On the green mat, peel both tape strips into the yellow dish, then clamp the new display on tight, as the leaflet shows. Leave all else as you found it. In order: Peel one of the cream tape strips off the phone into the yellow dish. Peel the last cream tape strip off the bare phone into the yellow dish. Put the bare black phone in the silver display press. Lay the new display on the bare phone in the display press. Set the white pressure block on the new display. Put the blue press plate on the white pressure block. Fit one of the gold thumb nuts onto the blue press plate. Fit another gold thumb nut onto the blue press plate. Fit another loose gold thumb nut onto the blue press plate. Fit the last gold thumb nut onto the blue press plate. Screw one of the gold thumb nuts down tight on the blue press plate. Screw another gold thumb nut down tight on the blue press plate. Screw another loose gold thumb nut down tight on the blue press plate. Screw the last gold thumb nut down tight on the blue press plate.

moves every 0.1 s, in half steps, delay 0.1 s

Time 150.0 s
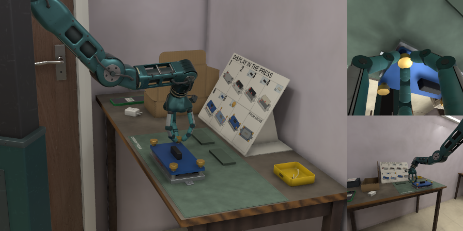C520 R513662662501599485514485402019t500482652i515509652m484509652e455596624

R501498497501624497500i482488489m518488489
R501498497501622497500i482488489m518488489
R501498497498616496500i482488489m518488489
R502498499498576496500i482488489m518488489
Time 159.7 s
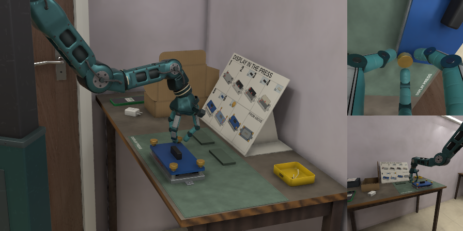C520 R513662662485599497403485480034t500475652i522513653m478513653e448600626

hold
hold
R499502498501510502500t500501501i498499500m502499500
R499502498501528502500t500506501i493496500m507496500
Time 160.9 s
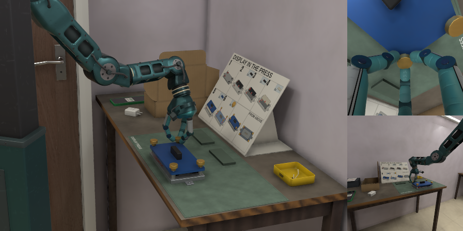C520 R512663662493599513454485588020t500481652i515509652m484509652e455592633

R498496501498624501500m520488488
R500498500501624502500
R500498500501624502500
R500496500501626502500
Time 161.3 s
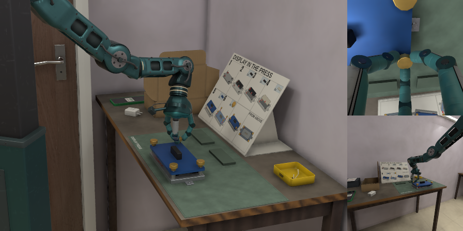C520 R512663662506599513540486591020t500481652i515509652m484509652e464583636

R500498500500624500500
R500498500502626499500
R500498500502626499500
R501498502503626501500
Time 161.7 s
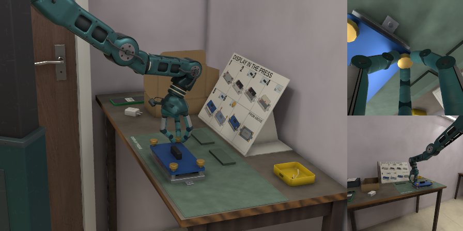C520 R512663662514599503596485525020t500481652i515509652m484509652e466582633

R501498502503624501500
R503498501504624498500
R502498499504626498500
R502498499502626499500
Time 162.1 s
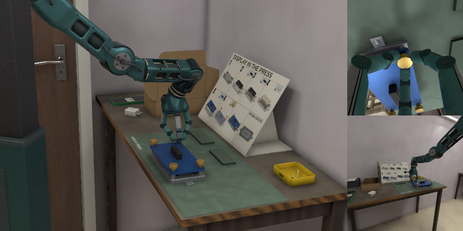C520 R513663662511599491580485441020t500481652i515509652m484509652e461590627

R502498499502626499500
R502498499501626497500
R502498499501626497500
R502498499501626497500
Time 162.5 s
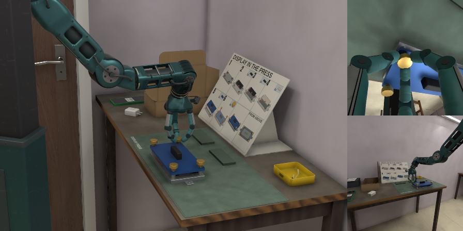C520 R513663662499599485503485401020t500481652i515509652m484509652e454597624

R502498499500622496500
R502498499500614496500
R502498499503576496500
R500498500503532496500
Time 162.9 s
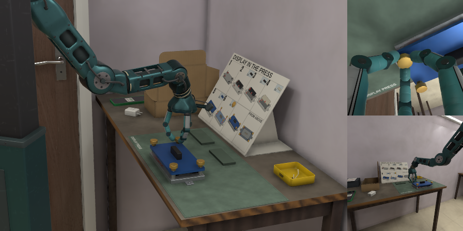C520 R513663662489599490429485431020t500481652i515509652m484509652e449600623

hold
R501496502499500498500i482489489m519488489
Ri482489489m519488489
Rt500512494i485491491m515490491
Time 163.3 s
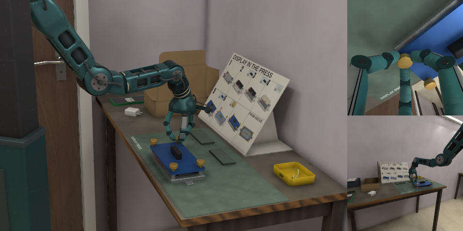C520 R513663662489599491425486436020t500481652i515509652m484509652e448601623

R500498500500490500500t500505498i494496497m506496497
R500498500500476500500t500499500i501500500m499500500
R498498501500440500500t500499500
R498498501500402500500t500498500i501501500m499501500
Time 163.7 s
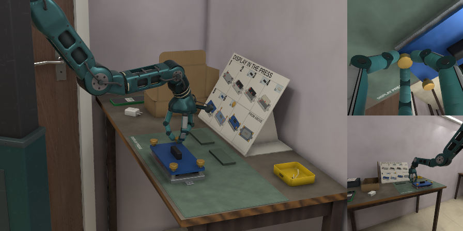C520 R513663662490599490430486430022t500480652i516509652m483510652e448600623

R497500499500380500500t500498500i502501500m498501500
R497500499500376500500t500496500i503502500m496502500
R498500501500376500500
R500500500500376500500t500498500i503502500
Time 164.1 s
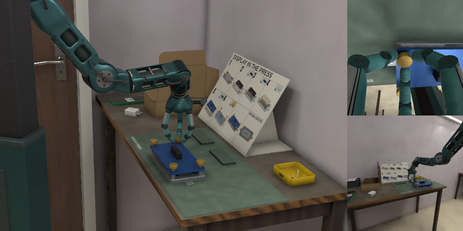C520 R512662662502599486510485402029t500476652i519511653m480511652e455596624

R499500498501376502500
R499500498501376502500
R501498497500374500500
R500498500498376501500m499500500
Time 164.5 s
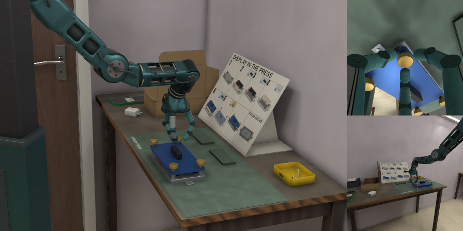C520 R512663662513599493584486447033t500475652i522512653m479512653e463588628

R500498500498376501500
R500498500498376501500
R499500498500376500500
R500500500500376500500
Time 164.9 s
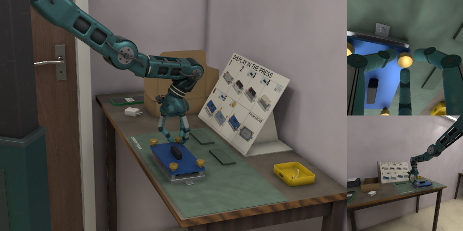C520 R513662662514599505594486532033t500475652i522513653m478513653e467581634

R500500500500376500500
R502498499499376498500
R500500500499376498500
R501500502499376498500
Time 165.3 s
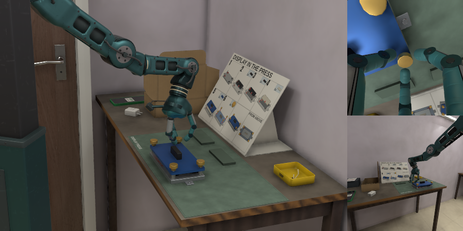C520 R513662662506599514543485589033t500475652i522513653m478513653e463584636

R501500502499376498500
R502500499499376498500
R501500502500376500500
R501500502500376500500
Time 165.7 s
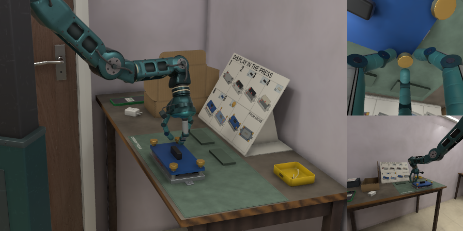C520 R513662662492599512447485584033t500475652i522513653m478513653e453594632

R501502502499376498500
R498502501501376497500
R498500501502378499500
R500500500502384499500
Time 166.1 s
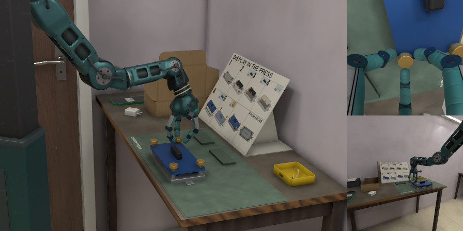C520 R513662662486599501402486511033t500475652i522513653m478513653e448599627

R503498501502420499500
hold
R500500500500492500500
hold
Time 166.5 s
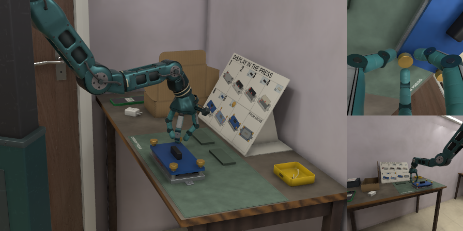C520 R513662662487599495407486466033t500475652i522513653m478513653e448600625

hold
R499500498500502500500
hold
R500500500500504500500t500504500i496498500m504498500
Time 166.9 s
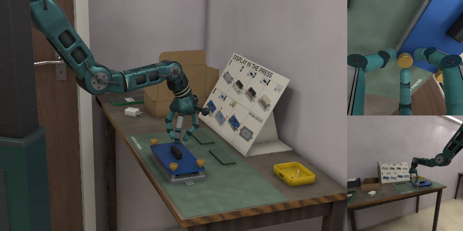C520 R513662662487599495407486466033t500475652i522513653m478513653e447600625

R500500500500514500500t500510500i491495500m509495500
R500500500500538500500t500502499i497498499m503498499
R499500498500576500500t500507497i491495496m509495496
R498500496500608500500t500512494i485491491m515491491
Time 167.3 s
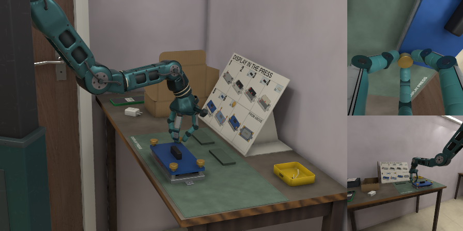C520 R513662662486599499401486493023t500480652i517510652m483510652e448600626

R499500498500622500500t500517493i481489489m520489489
R499500498500626500500t500516493m519489489
R499498498498624501500
R499498498498624501500
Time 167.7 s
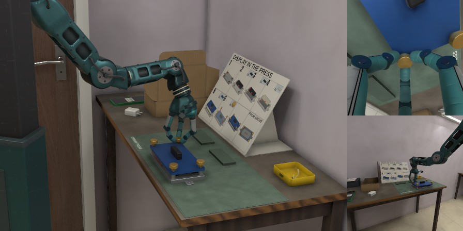C520 R513663662489599510425485565020t500482652i515509651m484509652e450597630

R498498501500624500500
R498498501500624500500
R498498501501624502500
R500498500501624502500
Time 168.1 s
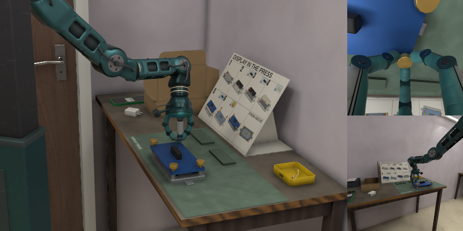C520 R512663662501599514504486599020t500481652i515509651m484509652e458589635

R500498500500624500500
R500498500500626500500
R500498500501626502500
R500498500503624501500
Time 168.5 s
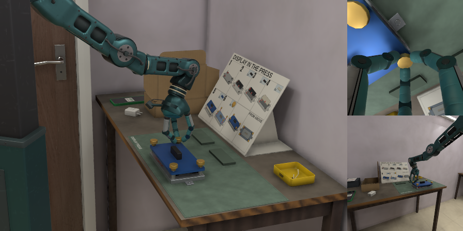C520 R512663662513599507586486549020t500482652i515509651m484509652e467581635

R501498502502624499500
R501498502502624499500
R501498502502626499500
R503498501502624499500
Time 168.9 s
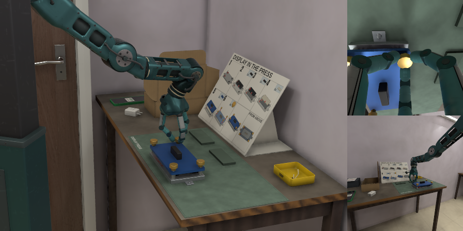C520 R512663662513599494592486464020t500482652i515509651m484509652e464586630

R503500501502626499500
R502500499503626496500i483489490m518488489
R502498499503626496500i483489490m518488489
R502498499501624497500i483489490m518488489
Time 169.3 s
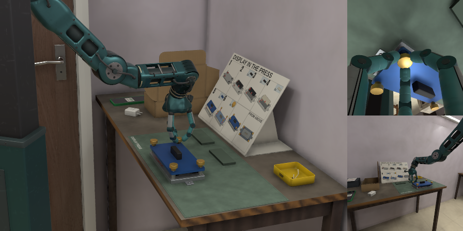C520 R513663662504599486529485405020t500481652i516509652m484509652e457595625

R502500499501624497500i483489490m517488490
R502498499501624497500i483489490m517488490
R501498497501624497500i483489490m517488489
R502500499500608496500i483489490m517488489
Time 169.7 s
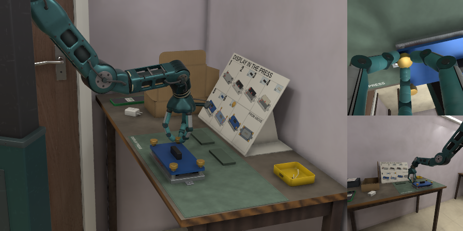C520 R513663662491599488445485418020t500481652i515509652m484509652e450599623

R502498499500562496500i483489490m517488489
R500498500i483489490m517488489
R500498500499502498500i483489490m517488489
Ri483489490m517488489
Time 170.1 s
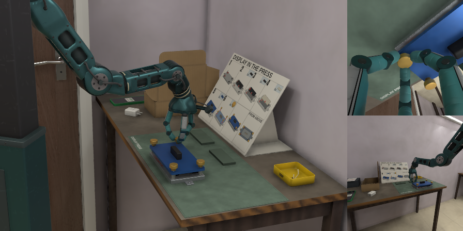C520 R513663662489599491425486436020t500481652i515509652m484509652e448600623

R500498500499498498500t500510495i489492494m512492493
R500498500499488498500t500502499i497498499m503498499
R500498500500466500500t500499500i501500500m499500500
R498500501498426501500t500499500i501501500m499501500
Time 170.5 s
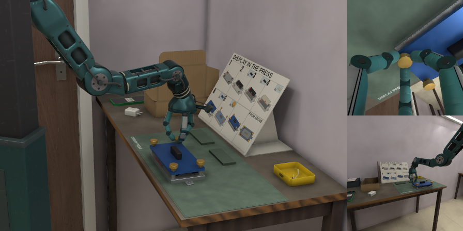C520 R513663662491599490432486428022t500480652i517510652m483510652e448600623

R498500501498394501500t500498500i501501500m499501500
R498500501501380502500t500498500i502501500m498501500
R500500500501376502500t500497500i503502500m497502500
R500500500502374499500t500498500
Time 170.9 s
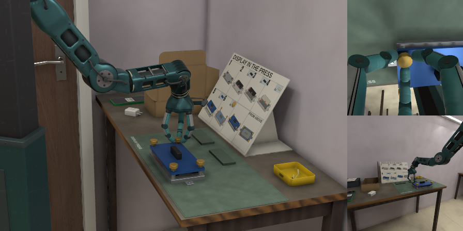C520 R512663662501599485506485401027t500477652i519511652m481511652e454597624

R499498498502376499500m498501500
R499498498501376502500t500499500m498501500
R499500498498376501500i501501500
R500500500500376500500t500499500
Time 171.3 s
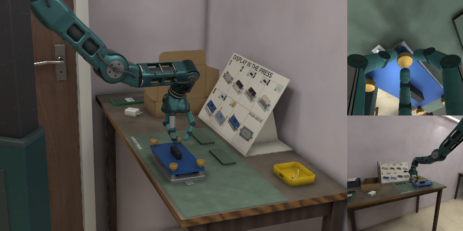C520 R512663662512599492581485444032t500475652i521512652m479512652e462589628

R500500500500378500500
R500498500498376501500
R499498498498376501500
R499498498498376501500
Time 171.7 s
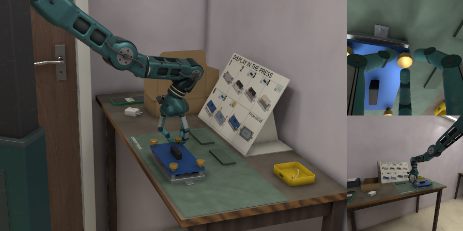C520 R513663662514599505595485528033t500475652i522512652m478512652e467581634

R499500498498376501500
R503498501500376500500
R501500502500376500500
R500500500499376498500
